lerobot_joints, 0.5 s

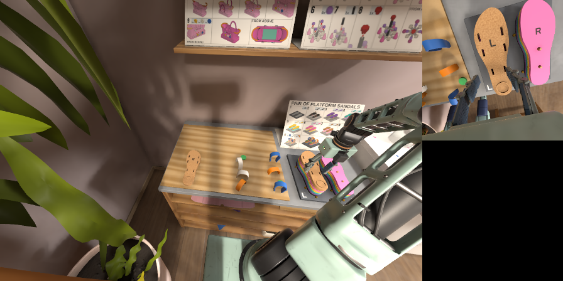R joints 53 38 20 98 -16 47 -27, 441 -314 123, 1 1 -100, 2 -100 -1, 73. Torso joints 377. Base. Camera 0 144 715, 69 8 -72, 12 -99 0
{"j1.pos": 52.8, "j2.pos": 37.9, "j3.pos": 20.2, "j4.pos": 97.8, "j5.pos": -15.8, "j6.pos": 46.9, "j7.pos": -27.1, "grip.pos": 53, "t1.pos": 377.4, "forward.pos": 0.0, "left.pos": 0.0, "turn_left.pos": 0.0}

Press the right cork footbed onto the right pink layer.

{"j1.pos": 42.4, "j2.pos": 29.9, "j3.pos": 20.4, "j4.pos": 111.9, "j5.pos": -14.7, "j6.pos": 40.6, "j7.pos": -14.0, "grip.pos": 53, "t1.pos": 377.4, "forward.pos": 0.0, "left.pos": 0.0, "turn_left.pos": 0.0}
